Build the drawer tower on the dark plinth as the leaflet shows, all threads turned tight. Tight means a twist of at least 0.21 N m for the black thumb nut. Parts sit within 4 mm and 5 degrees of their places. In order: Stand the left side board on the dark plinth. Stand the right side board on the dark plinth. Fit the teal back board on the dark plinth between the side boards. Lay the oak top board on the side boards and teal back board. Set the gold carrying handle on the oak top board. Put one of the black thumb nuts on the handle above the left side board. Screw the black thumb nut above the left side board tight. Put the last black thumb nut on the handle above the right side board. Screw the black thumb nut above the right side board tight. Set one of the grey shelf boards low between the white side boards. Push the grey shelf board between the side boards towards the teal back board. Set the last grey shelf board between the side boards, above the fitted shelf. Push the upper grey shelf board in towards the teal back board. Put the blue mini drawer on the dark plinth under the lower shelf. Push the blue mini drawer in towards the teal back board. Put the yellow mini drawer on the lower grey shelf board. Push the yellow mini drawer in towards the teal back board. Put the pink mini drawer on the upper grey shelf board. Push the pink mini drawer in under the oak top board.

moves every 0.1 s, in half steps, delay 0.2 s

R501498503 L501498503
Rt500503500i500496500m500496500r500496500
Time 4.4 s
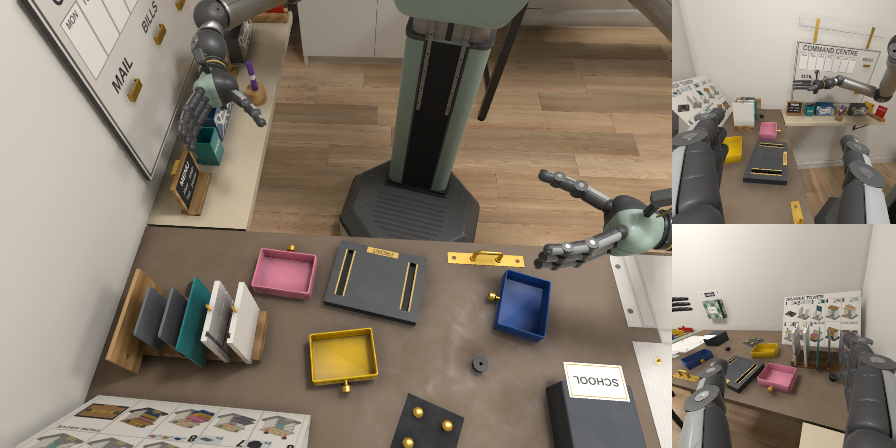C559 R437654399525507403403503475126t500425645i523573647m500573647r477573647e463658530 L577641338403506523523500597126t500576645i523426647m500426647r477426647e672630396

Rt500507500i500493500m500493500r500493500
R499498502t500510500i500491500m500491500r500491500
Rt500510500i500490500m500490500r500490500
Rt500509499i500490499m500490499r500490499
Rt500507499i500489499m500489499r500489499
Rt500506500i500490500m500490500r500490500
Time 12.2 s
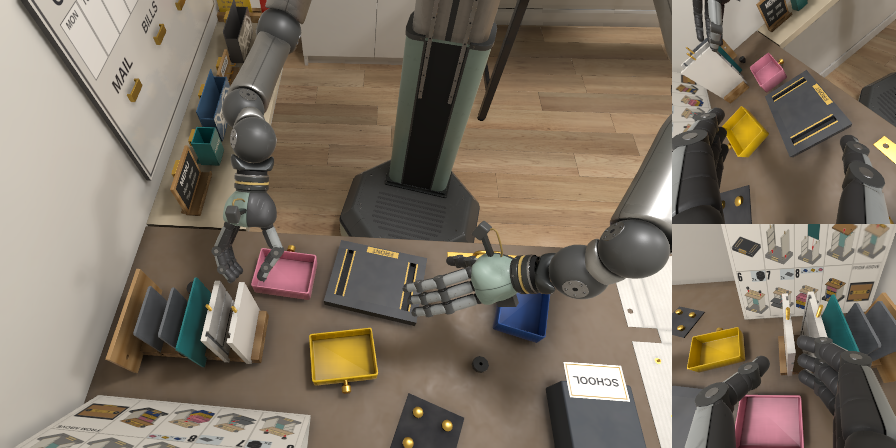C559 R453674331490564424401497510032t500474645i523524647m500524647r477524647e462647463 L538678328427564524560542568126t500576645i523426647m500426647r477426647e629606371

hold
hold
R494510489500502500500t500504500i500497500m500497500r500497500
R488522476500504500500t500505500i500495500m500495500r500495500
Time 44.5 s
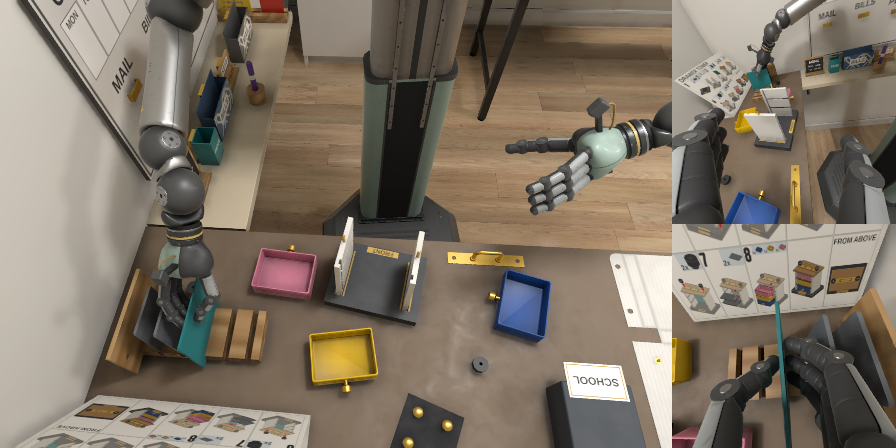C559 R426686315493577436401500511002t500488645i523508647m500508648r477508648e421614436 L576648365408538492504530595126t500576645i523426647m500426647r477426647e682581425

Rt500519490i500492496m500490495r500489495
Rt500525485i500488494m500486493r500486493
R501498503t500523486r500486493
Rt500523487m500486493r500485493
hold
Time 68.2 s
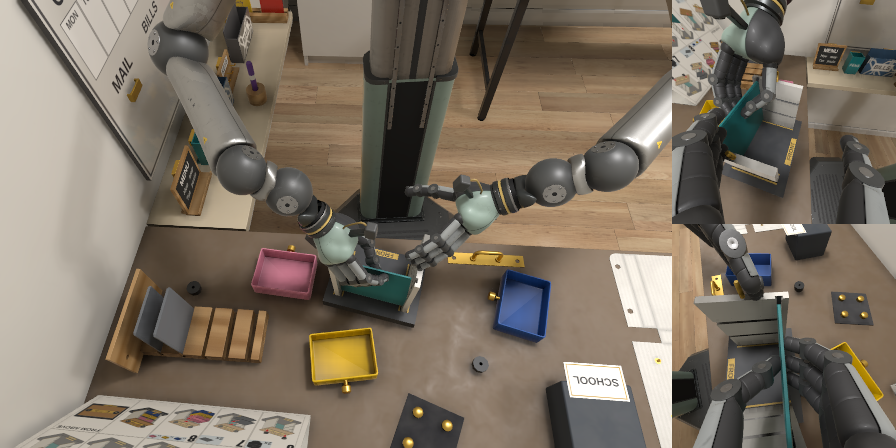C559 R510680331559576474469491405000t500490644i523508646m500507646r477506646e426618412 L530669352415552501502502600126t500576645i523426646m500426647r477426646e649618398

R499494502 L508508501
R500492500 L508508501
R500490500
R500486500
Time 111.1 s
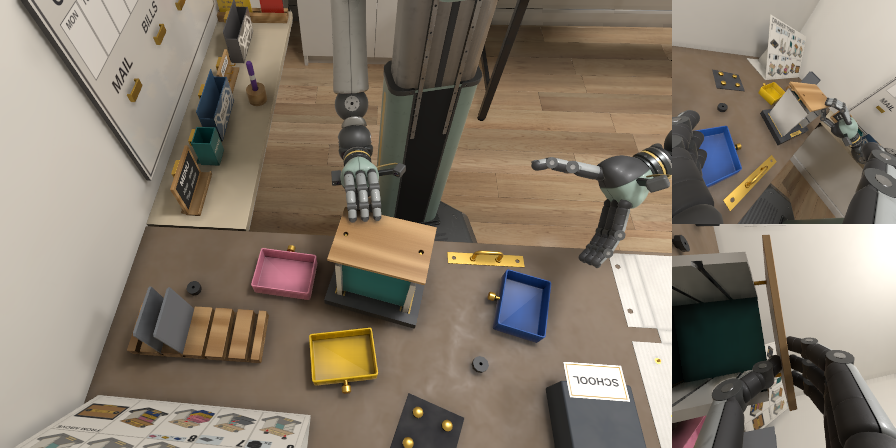C559 R506672356506482402497402517002t500490644i523509646m500510646r477511646e500615473 L591658349413534465451452573126t500594632i523407634m500407634r477407634e693597429

R500510500
R498510499
R497510501
R497510501
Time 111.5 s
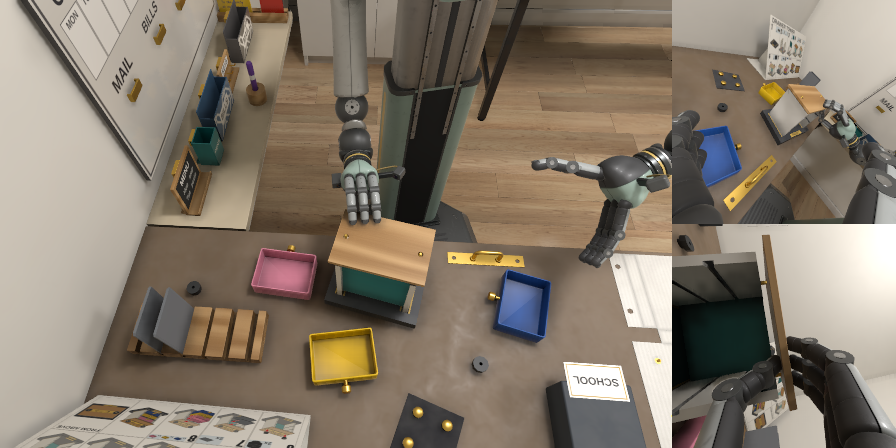C559 R506675356506482402497402518002t500490644i523509646m500510646r477511646e500617472 L591658349413534465451452573126t500594632i523407634m500407634r477407634e693597429

R499510502
hold
R497498501t500521489m500485493r500485494
R497498501
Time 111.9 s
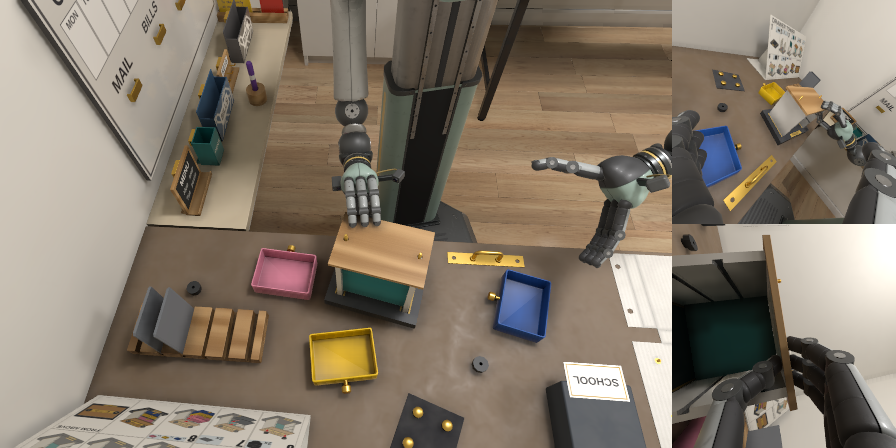C559 R506676356506482402497402518002t500491644i523510646m500510646r477511646e500617471 L591658349413534465451452573126t500594632i523407634m500407634r477407634e693597429

hold
hold
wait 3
Lt500497502i500503502m500502502r500503502
Lt500492506i500509506m500508506r500509506
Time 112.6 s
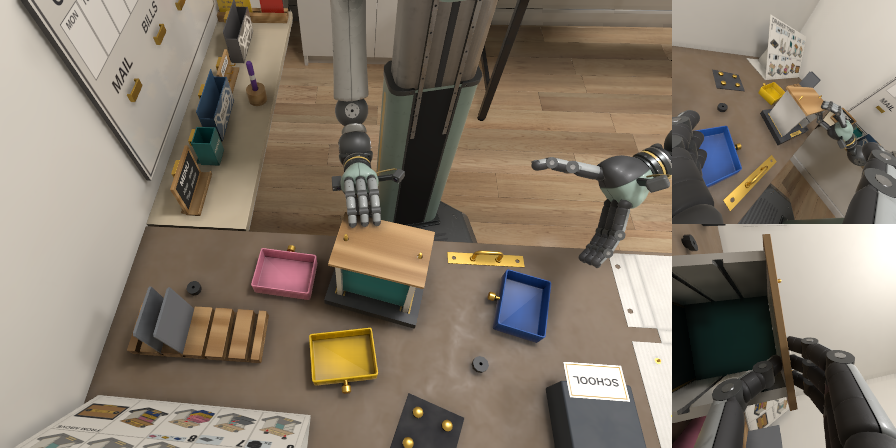C559 R506676356506482402497402517002t500491644i523510646m500510646r477511647e500617471 L591658349413534465451452573126t500594632i523407634m500407634r477407634e693597429

Lt500485511i500515510m500515510r500515510
Lt500484511i500514510m500515510r500514510
Lt500487508i500511507m500512507r500511507
Lr500507504
hold
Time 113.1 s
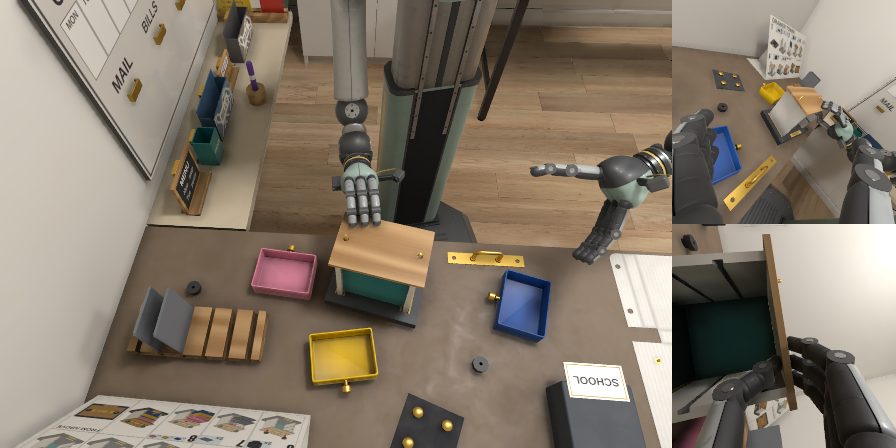C559 R506676356506482402497402517002t500491644i523510646m500510646r477511647e500617471 L591658349413534465451452573126t500581642i523421644m500421644r477420644e693597429

hold
Rt500516493i500489495m500489495r500489495 Lt500497500i500503500m500502500r500503500
R500500500502500501500t500505498i500496499m500496499r500496499 L497498501t500494500i500506500m500506500r500506500
Rt500499500i500501500m500501500r500501500 Lt500492500i500509500m500508500r500508500
Lt500490500i500510500m500510500r500509500
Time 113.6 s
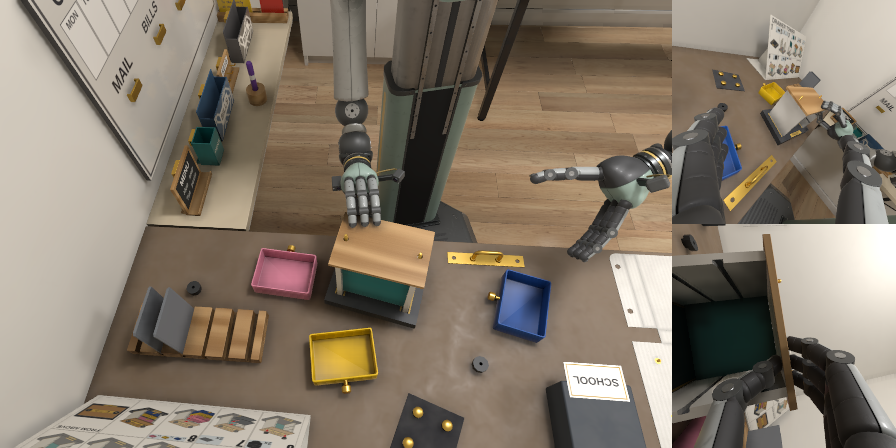C559 R506676356506483402497402517002t500490644i523510646m500510646r477511647e500617471 L591658349413534465451452573126t500574645i523427647m500427647r477428647e693597429

Rm500501500r500501500 Lt500490500i500510500m500510500r500510500
R497498501t500500499i500501499 Lt500492500i500510500m500510500r500511500
Rt500497499i500503499m500503499r500503499 Lt500493500i500510500m500510500r500511500
Rt500492500i500507500m500506500r500506500 Lt500494500i500511500m500511500r500511500
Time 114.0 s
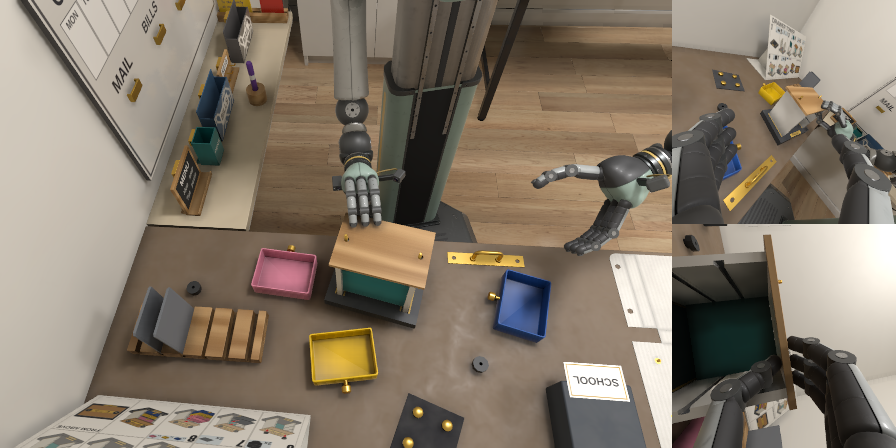C559 R506676356506483402497401517006t500488645i523512647m500512647r477513647e500617471 L591658349413534465451452573105t500563645i523440647m500440647r477440647e693597429

Rt500488500i500509501m500509500r500508500 Lt500493500i500511500m500511500r500511500
Rt500491500m500506500 Lt500493500i500511500m500511500r500511500
Rt500495500 Lt500492500i500511500m500511500r500511500
Lt500491500i500512500m500512500r500511500
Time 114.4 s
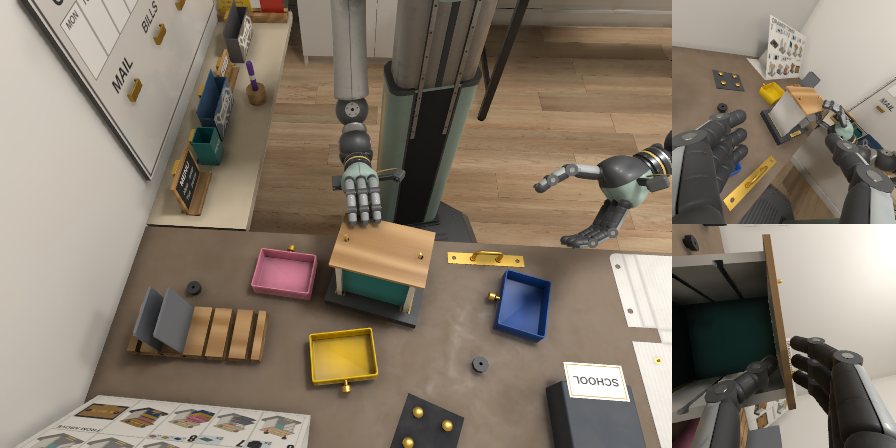C559 R506676356506483402497401517020t500480645i523519647m500519647r477519647e500617471 L591658349413534465451452573085t500556646i523453647m500453647r477453647e693597429

Rm500501500 Lt500490499i500512500m500512500r500511500
Lt500490499i500512500m500512500r500512500
Lt500490500i500512500m500512500r500512500
Lt500490500i500512500m500512500r500512500
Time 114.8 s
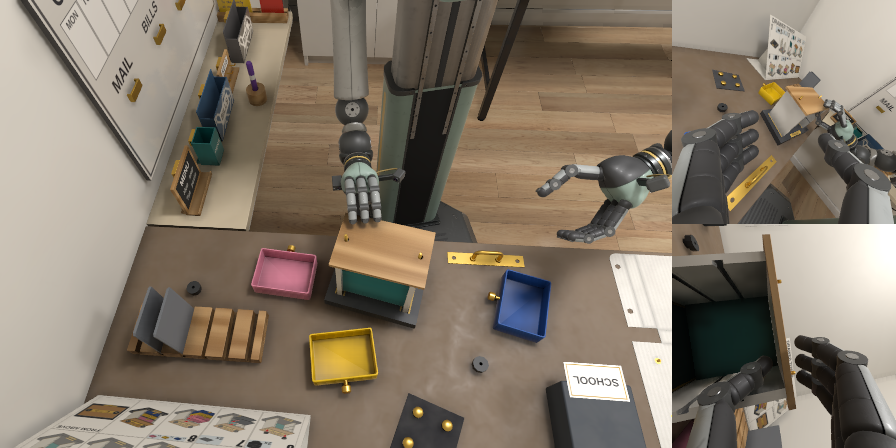C559 R506676356506483402497401517025t500477645i523521647m500521646r477521647e500617471 L591658349413534465451452573062t500546645i523467647m500466647r477466647e693597429

Lt500490500i500506500m500506500r500506500
Lt500489500i500505500m500506500r500506500
Lt500488500i500503500
Lt500487500
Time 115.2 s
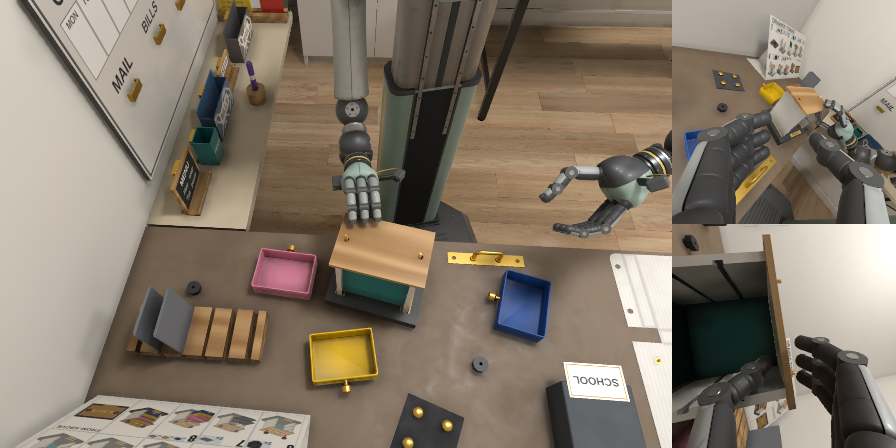C559 R506676356506483402497401517026t500477645i523521647m500521646r477521647e500617471 L591658349413534465451452573040t500536645i523478647m500478647r477478647e693597429

Lt500497499i500503499m500503499r500503499
Lt500490497i500506498m500506498r500506498
Lt500497500i500501500m500499500r500500499
Lt500497500i500501500m500500499r500500499
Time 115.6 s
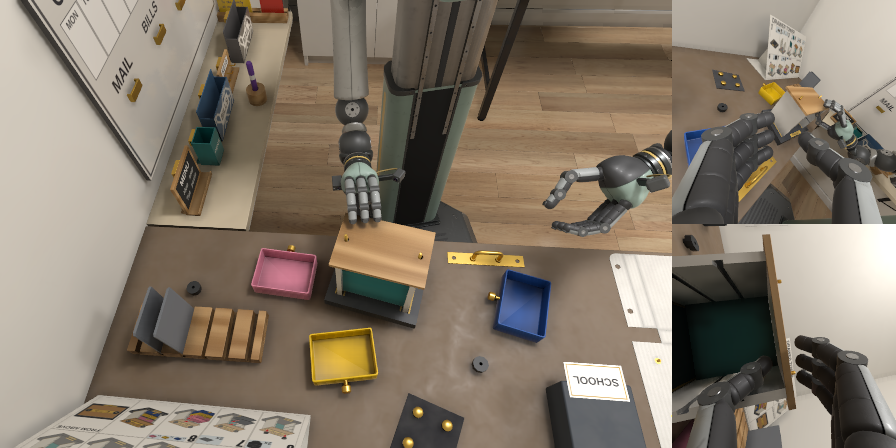C559 R506676356506483402497401517026t500477645i523521647m500521646r477521647e500617471 L591658349413534465451452573025t500525645i523481646m500482646r477482647e693597429

Lt500492497i500503499m500503499r500503499
Lt500499501i500498501m500498501r500498501
R499500504 Li500497501
R497502514 Lt500503502m500497501
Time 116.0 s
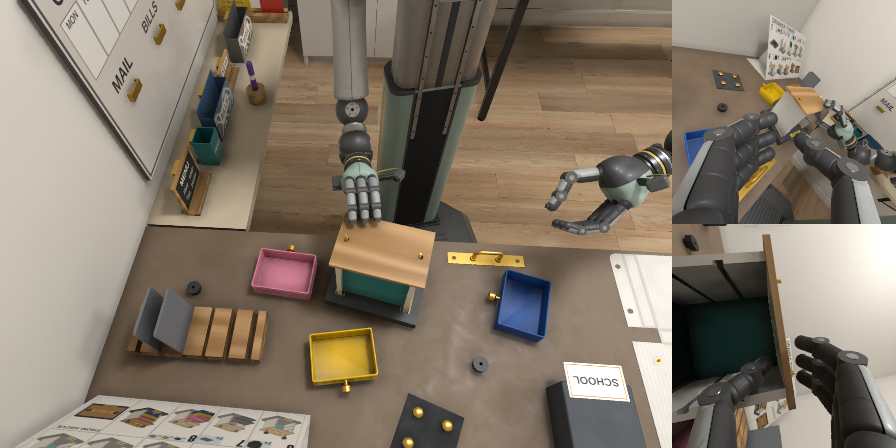C559 R506676356506483402497401517026t500477645i523521647m500521646r477521647e500617471 L591658349413534465451452573016t500518643i523484646m500484646r477484645e693597429

R496506526
R495508539
R495508550
R496508554
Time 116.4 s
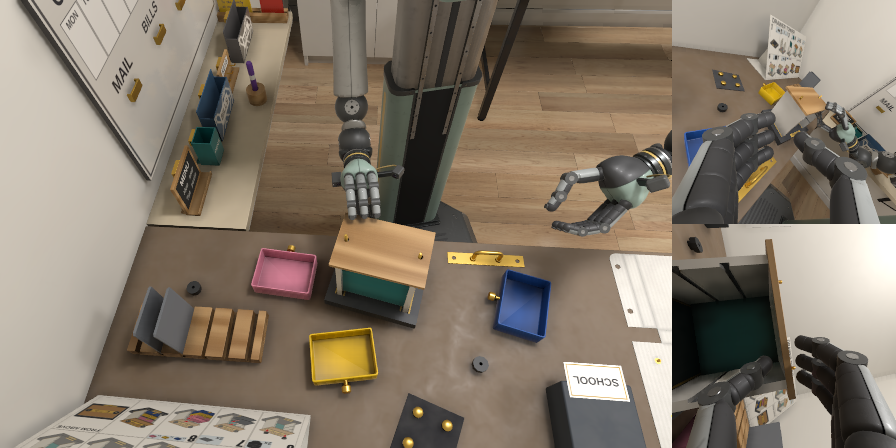C559 R506677361506483402497401516026t500477645i523521647m500521646r477521647e500615473 L591658348413534465451452573021t500521645i523481647m500481647r477481647e693597429

R495508550
R496506531
hold
L498498499
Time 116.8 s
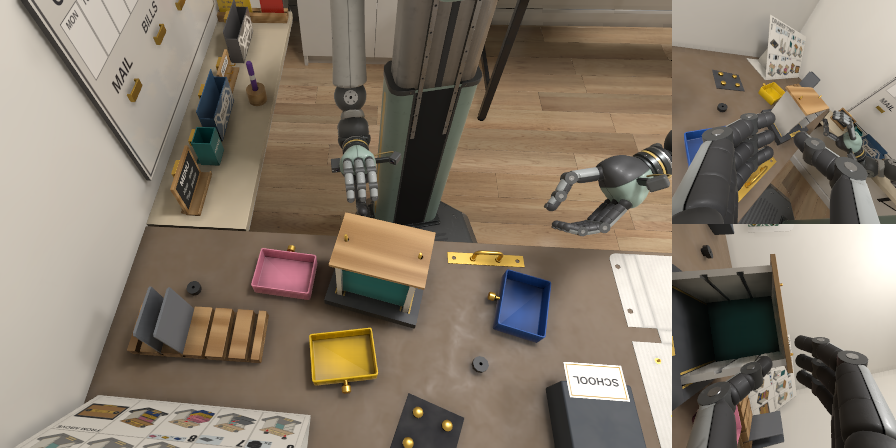C559 R505679371506483402497401516026t500477645i523521647m500521646r477521647e499612476 L591658349413534465451452573021t500521645i523481647m500481647r477481647e693597429

hold
hold
hold
B497499498
B488496493
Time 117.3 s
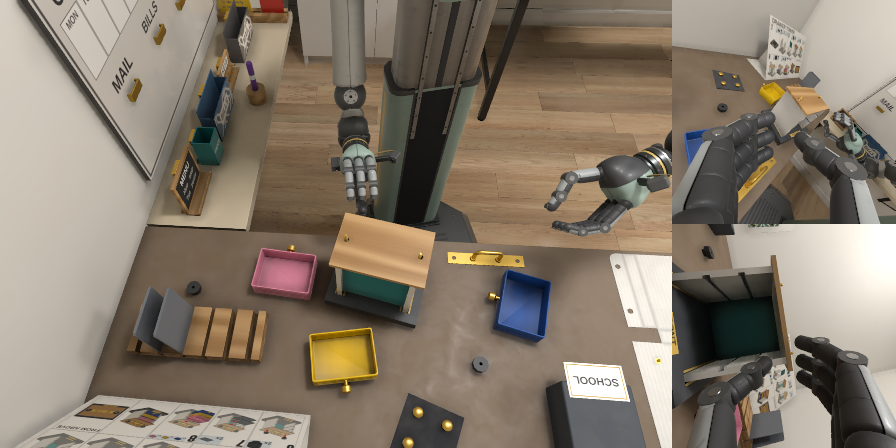C559 R505679371506483402497401517026t500477645i523521647m500521646r477521647e499612476 L591658348413534465451452573021t500521645i523481647m500481647r477481647e694597429

B476492486
B464488479
B454486473
B446484468
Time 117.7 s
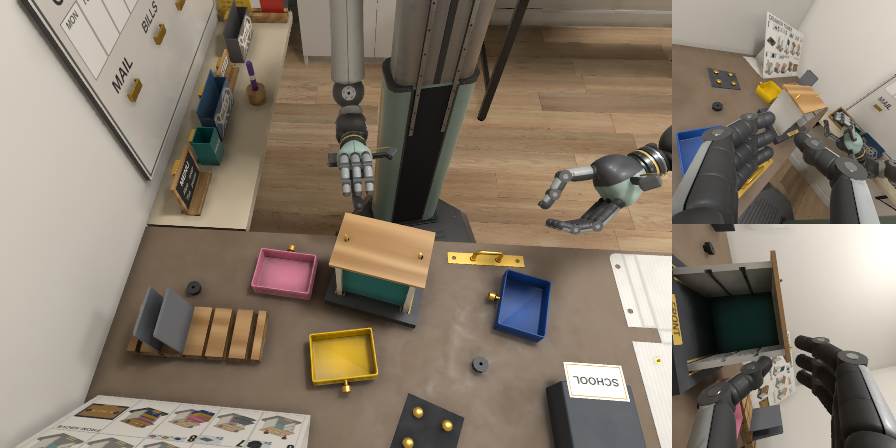C559 R500679378503484401498401516026t500477645i523521647m500521646r477521647e496612487 L585658353412534467454452574021t500521645i523481647m500481647r477481647e689597433

B441482465
B441481464
B442482465
B446484468
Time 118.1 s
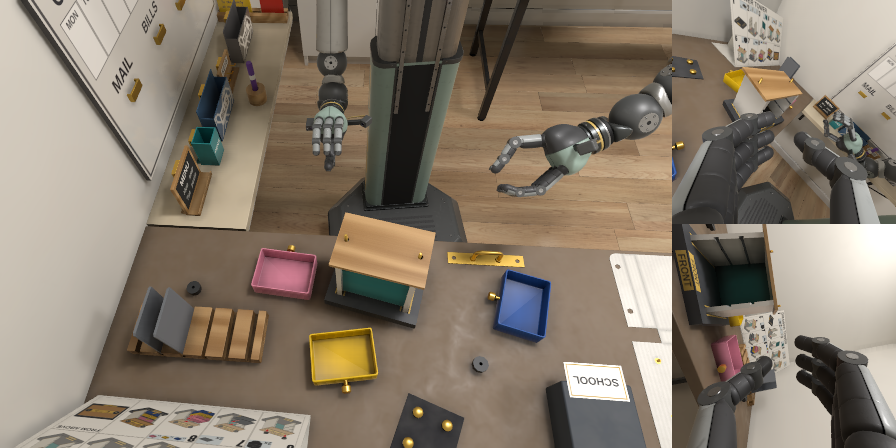C559 R483679408494483402499401517026t500477645i523521647m500521646r477521647e490612517 L565657375409534476461452579021t500521645i523481647m500481647r477481647e676597443

B454486472
B463489477
B474492484
B486495492
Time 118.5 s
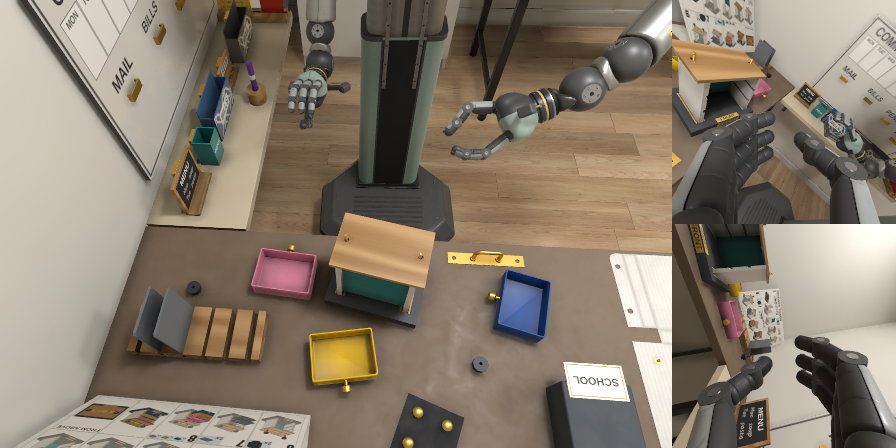C559 R470679437484483403501401517026t500477645i523521647m500521646r477521647e488612542 L549657396407534484469452582021t500521645i523481647m500481647r477481647e666597452

hold
hold
hold
hold
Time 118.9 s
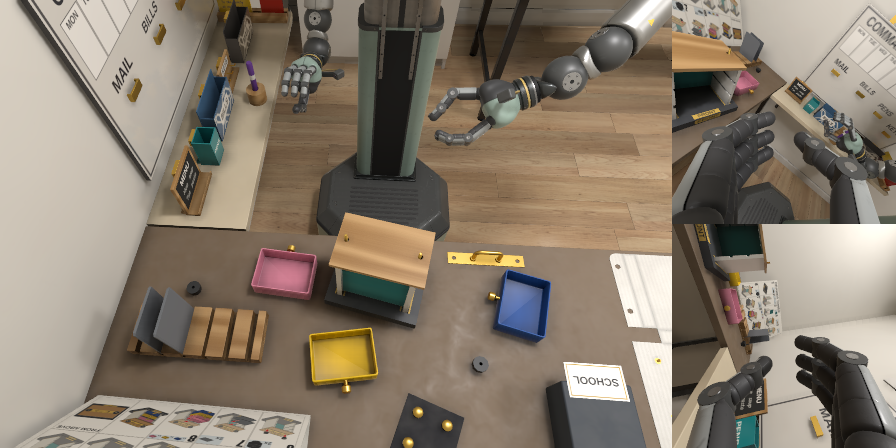C559 R468679443482483403501401517026t500477645i523521647m500521646r477521647e488612546 L545657401407534486470452583021t500521645i523481647m500481647r477481647e665597454

hold
hold
hold
hold
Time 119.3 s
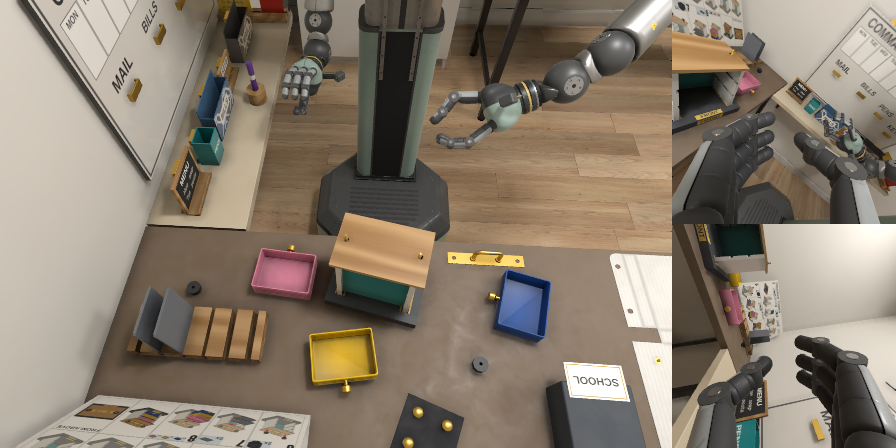C559 R468679443482483403502401517026t500477645i523521647m500521646r477521647e488612546 L546658400407534487470452583021t500521645i523481647m500481647r477481647e665597454

hold
R506504500502496490500t500498500i500502499m500502500r500502499 L504508495492498493500
R514508503504492478500t500494500i500505499m500505500r500505499 L511520489482496484500
R521512502507488472500t500491500i500509500m500509500r500509500 L519534479478496480500
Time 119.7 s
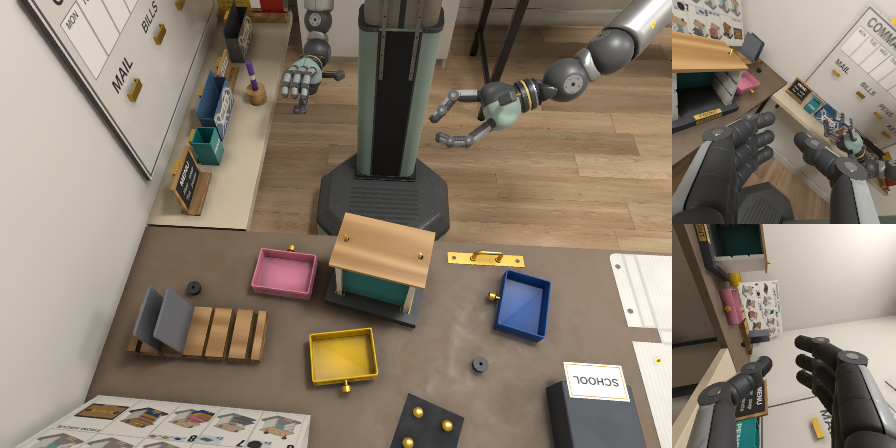C559 R468679443483484403501401517026t500477645i523521647m500521647r477521647e488612546 L546658400407535486470453583021t500521645i523481647m500481647r477481647e665597454

R529516498506486468500t500489500i500511500m500511500r500511500 L523544470475494477500
R530516490507488466500t500488500i500512500m500512500r500512500 L525550465474494475500
R527512485509488465500t500488500i500512500m500511500r500512500 L525552463474496473500
R523506479509488465500t500488500i500512500m500512500r500512500 L525550463477498472500
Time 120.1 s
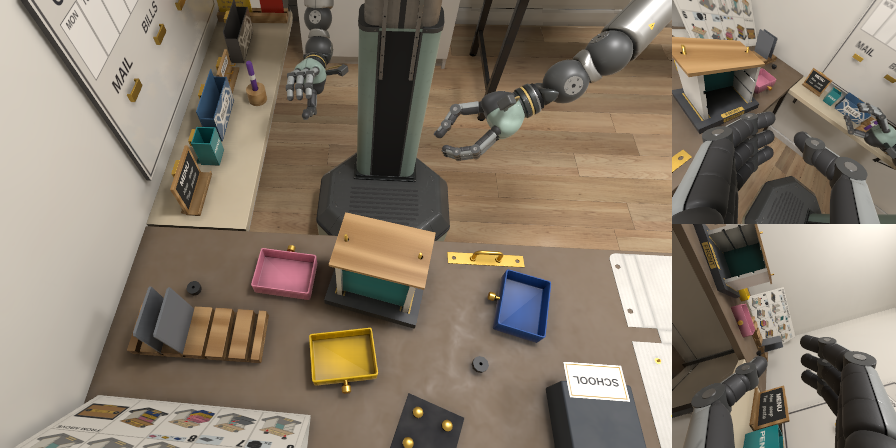C559 R473682443488490401481403512041t500470645i523529646m500529647r477529646e487611547 L550665395413544477462470588021t500521645i523481647m500481647r477481647e665597454

R518502475511488466500t500488500i500512500m500512500r500512500 L523546464477498472500
R514498471512490464500t500487500i500511500m500512500r500511500 L518542466475498471500
R508494469512492464500t500489500i500510500m500510500r500510500 L517540468478498470500
R504490463512492464500t500492500 L514536471478498468500
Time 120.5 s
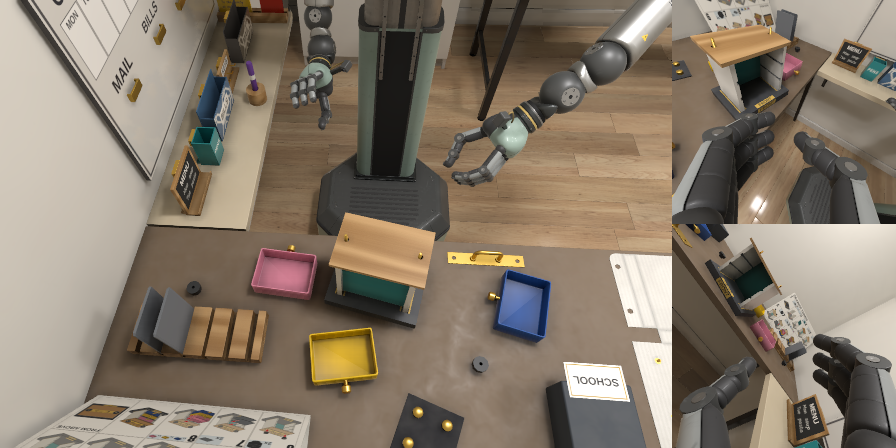C559 R479684437496501400452412501072t500455645i523545647m500545647r477545646e488610548 L556678386426557465456499590021t500521645i523481647m500481647r477481647e662601453

R501488460513492467500 L512532470478500468500
R498484456513494467500 L509530471481500467500
R492482454514496465500 L508526473481500467500
R490480453514496465500 L507524477483502467500e481516484
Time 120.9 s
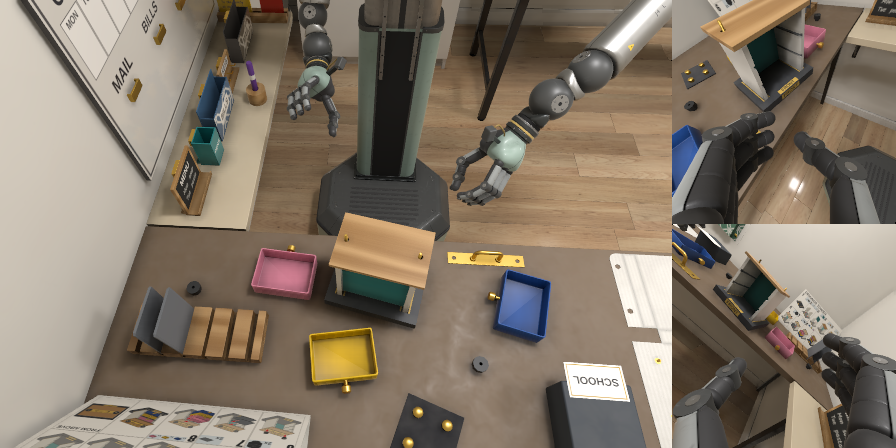C559 R481682428503511401431428490088t500446645i523553647m500552647r477553646e489611547 L560686378440566454459524588021t500521645i523481647m500481647r477481647e658606451

R489478453516496465500 L509522478483502466500
R487478452516496465500 L506520479486502464500
R485478451516498465500 L505518483486502464500
R483476450518500466500 L505516483486502464500
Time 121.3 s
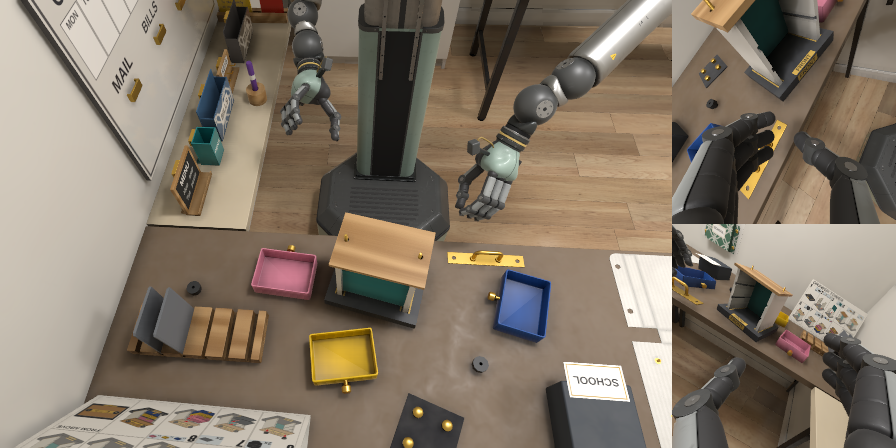C559 R479678418510521403415451480089t500446645i523553647m500553647r477553646e488614544 L562692373457573446469544584021t500521645i523481647m500481647r477481647e654610448

R484476453518500466500 L505516483488502465500
R484476453519500469500 L504514484491504464500
R487478452519500469500 L504512489492504465500
R487480452520502467500 L504510491493502469500
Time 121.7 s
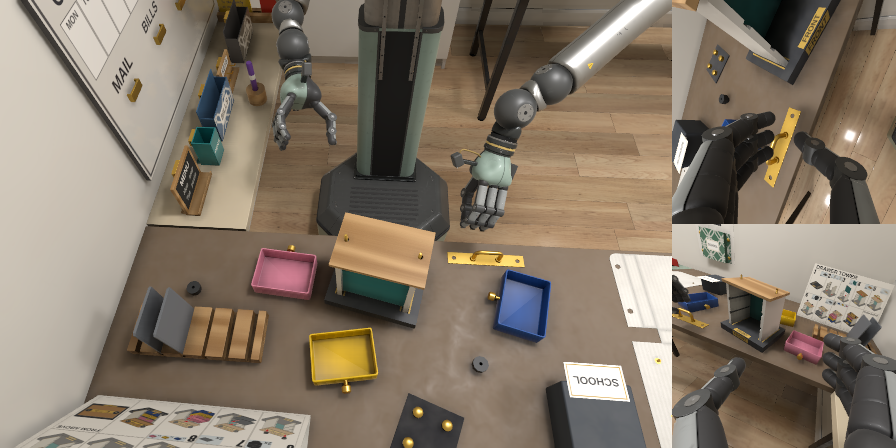C559 R476673407517530406406477475089t500446645i523553647m500553647r477553646e484620539 L564696368476576440485558580021t500521645i523481647m500481647r477481647e647614445

R488482454520502467500 L502508494494502472500e475508475
R492482456521504469500 L503504497496502477500
R494486455523504470500 L500500500498502484500
R499488454523504470500 L501500503499500491500
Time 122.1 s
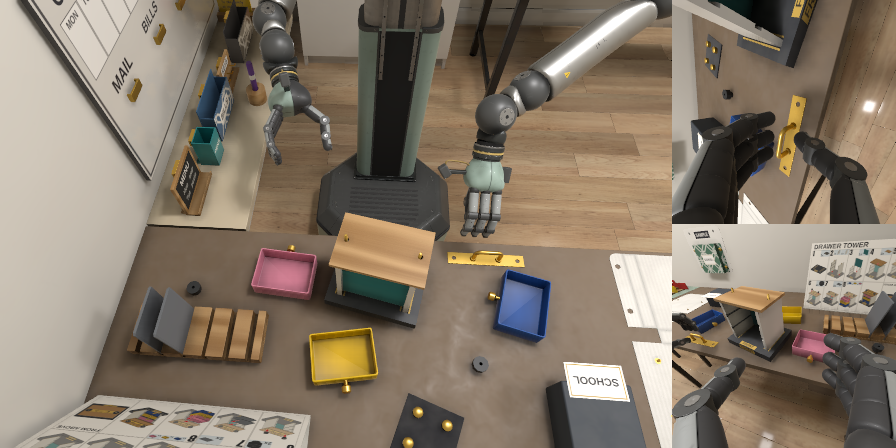C559 R474669396525539411403505475089t500446645i523553647m500553647r477553646e477627530 L565698366492577436501564577021t500521645i523481647m500481647r477481647e642616440

R502492456523506470500
R506494457519506473500
R508494458517504479500
R508494462515504484500
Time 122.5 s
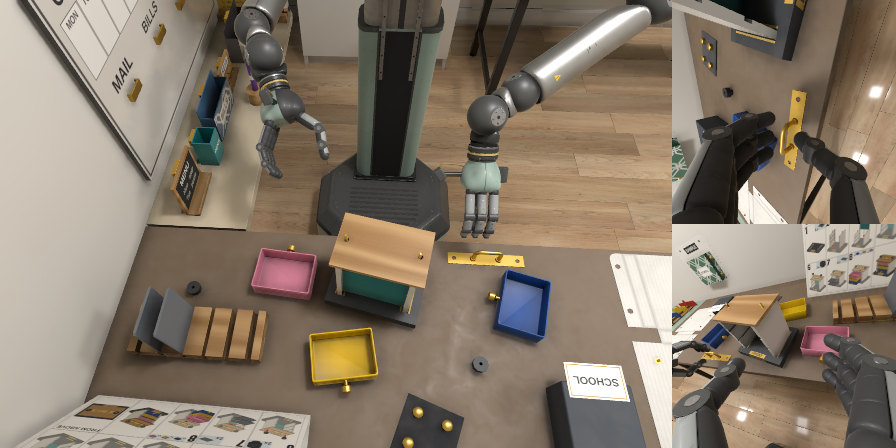C559 R474668386531547417406530483089t500446645i523553647m500553647r477553646e470633517 L565698366496577436505564577021t500521645i523481647m500481647r477481647e641617439

R506494468511504487500
R503494482
L499498502
hold
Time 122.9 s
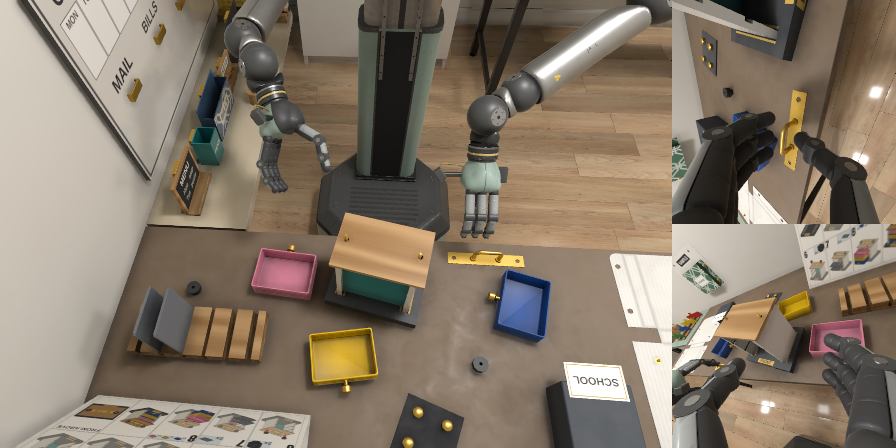C559 R475667377534551421410542489089t500446645i523553647m500553647r477553646e467636508 L565698366496577436504564577021t500521645i523481647m500481647r477481647e641617439

hold
hold
R500500500
hold
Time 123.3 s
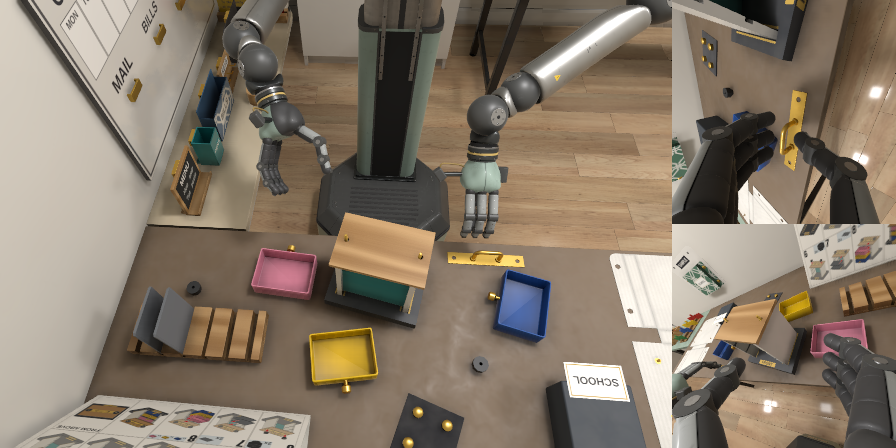C559 R475666378534551421410542489089t500446645i523553647m500553647r477553646e467636508 L565698366496577436504564577021t500521645i523481647m500481647r477481647e641617439

hold
hold
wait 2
R500498504
hold
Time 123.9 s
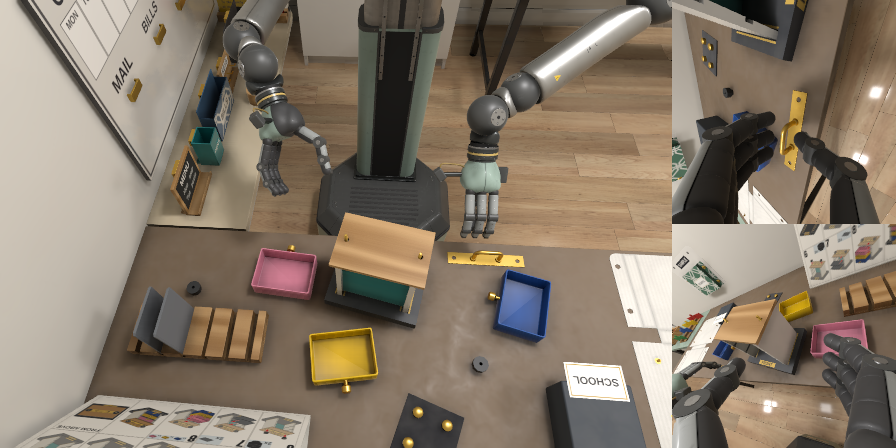C559 R475667377534551421410542489089t500446645i523553647m500553647r477553646e467637508 L565698366496577436504564577021t500521645i523481647m500481647r477481647e641617439

hold
hold
L513514488498502499500
L527528474498504499500
L536534469
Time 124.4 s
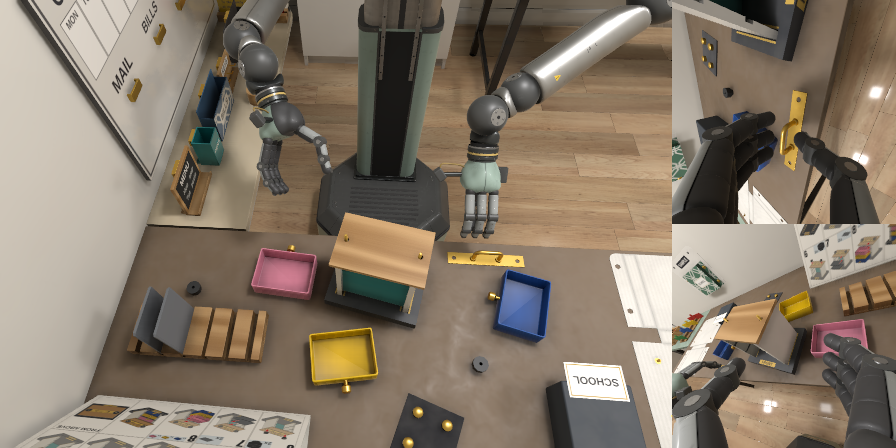C559 R475666378534551421410542489089t500446645i523553647m500553647r477553646e467636508 L565699366496577436505564577021t500521645i523481647m500481647r477481647e641617439

L537534472
L530528478
L522518483
L512510492
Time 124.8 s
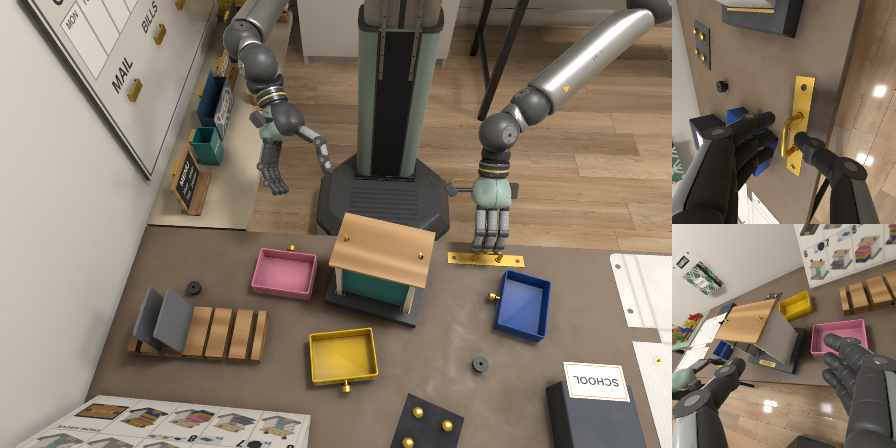C559 R475667377534551421410542489089t500446645i523553647m500553647r477553646e467636508 L573706358496576436506565576021t500521645i523481647m500481647r477481647e641617439

hold
hold
hold
L501496503t500496500i500504500m500504500r500504500
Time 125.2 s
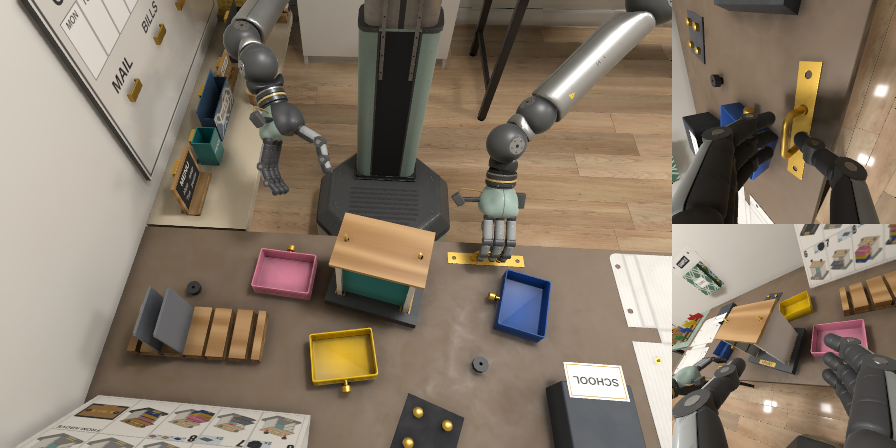C559 R475666378534551421410542489089t500446645i523553647m500553647r477553646e467636508 L575708357495576436506565576021t500521645i523481647m500481647r477481647e641617439

L499496504t500494500i500505500m500505500r500505500
Li500506500m500505500r500505500
L499498502t500494500i500506500m500505500r500505500
Lt500494500i500506500m500505500r500505500
Lt500494500i500506500m500505500r500505500
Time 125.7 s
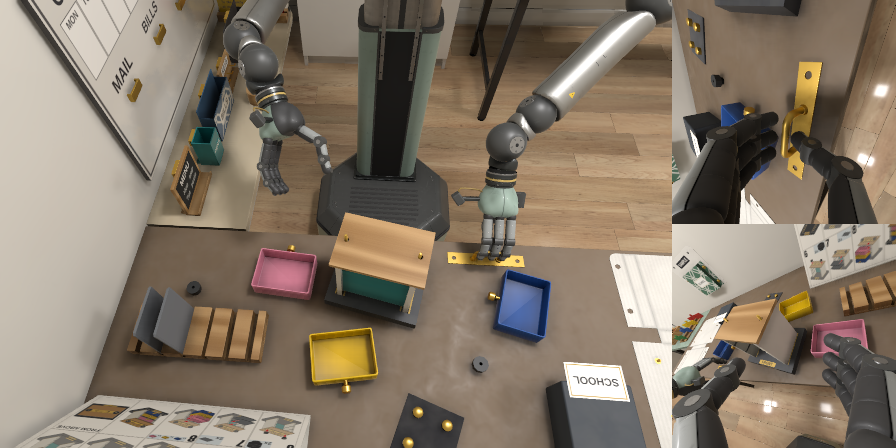C559 R475667378534551421410542489089t500446645i523553647m500553647r477553646e467636508 L575708357495576436506565576012t500516645i523486647m500486647r477486647e641617439

Lt500499500i500506500m500505500r500505500
Lt500498499i500502499m500501499r500501499
Lt500493497i500504498m500503498r500503498
Lt500487494i500505497m500505497r500505497
